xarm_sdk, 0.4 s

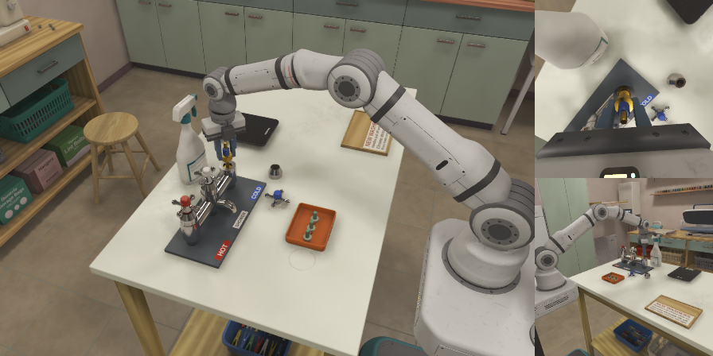R 750 -131 139, 1 0 -100, -70 -71 -1, 30. Base. Camera 279 728 900, 28 -70 -66, -93 -36 -1
arm.set_servo_cartesian([750.4, -131.3, 138.5, -179.6, -0.3, -44.8])
arm.set_gripper_position(229)
base.move(0.0, 0.0, 0.0)

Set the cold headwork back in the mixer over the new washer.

arm.set_servo_cartesian([750.4, -131.4, 129.4, -179.5, -0.3, -44.8])
arm.set_gripper_position(156)
base.move(0.1, 0.0, 0.0)
